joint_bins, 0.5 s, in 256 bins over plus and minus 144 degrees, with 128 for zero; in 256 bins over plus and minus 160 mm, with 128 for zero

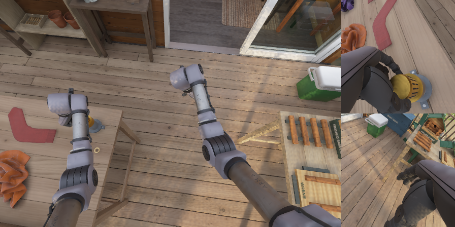R joints 35 -7 64 141 103 -77, 579 -202 974, 10 6 -99, -25 -96 -8, 96, tips 15 -12 123, 26 105 124, 5 106 125, -16 106 122, -40 102 103. L joints 30 10 61 -10 -88 82, 557 415 956, -2 -31 -95, -6 -95 31, 29, tips 15 -15 124, 23 -75 125, 5 -43 72, -11 -40 64, -27 -38 58. Torso joints 630. Base. Camera 215 -9 1717, 36 -6 -93, -16 -99 0

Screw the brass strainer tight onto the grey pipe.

128 128 128 128 128 128 255 128 128 128 128 128 128 128 128 128 128 128 128 128 128 128 126 132 132 145 137 71 35 128 124 127 127 132 127 128 128 124 128 128 124 128 128 126 128 128 128 128
